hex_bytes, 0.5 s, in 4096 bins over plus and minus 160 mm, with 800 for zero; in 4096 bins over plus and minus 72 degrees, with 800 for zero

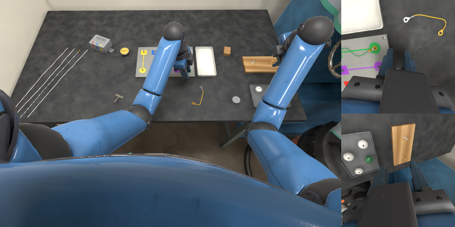R 421 516 473, 17 89 43, -18 -40 90, 50. L 73 628 479, 27 96 -1, -30 8 -95, 23. Camera 702, 0 92 40, 100 0 0

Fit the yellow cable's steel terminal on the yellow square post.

80080080080080080076BB5E8B79CB6EA7E8C9AC08
